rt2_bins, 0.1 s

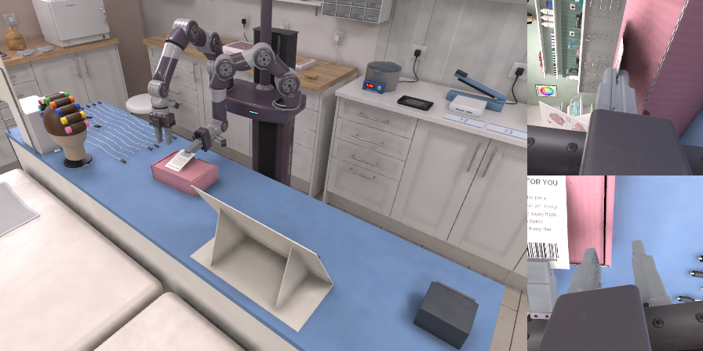R 512 -146 141, 6 0 -100, 24 -97 1, 35. L 473 -50 98, 99 1 -17, -17 -1 -99, 0. Base. Camera 1394 889 860, -70 -43 -57, -53 85 2

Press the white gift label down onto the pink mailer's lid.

0 141 134 126 129 127 112 161 128 128 125 128 128 128 255 128 128 128
